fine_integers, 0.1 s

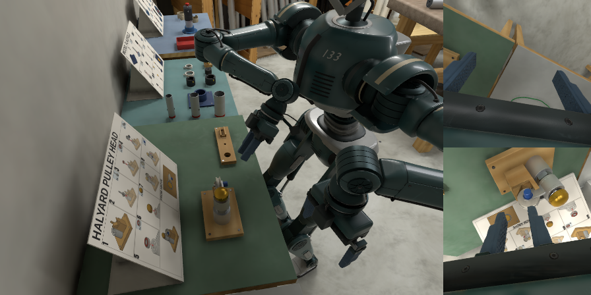R 359 76 182, 59 11 -80, 19 94 27, 31. L 310 389 211, 0 0 -100, -5 100 0, 110. Base. Camera 604 586 746, -24 -68 -69, -94 35 -2
35894,7607,18228,3570,24886,2670,3052,31043,38867,21142,766,-31363,50,11000,0,0,0

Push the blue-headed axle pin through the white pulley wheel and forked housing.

35755,7431,18481,3583,24895,2606,3052,31069,38900,21106,766,-31363,45,11000,-1,5,0
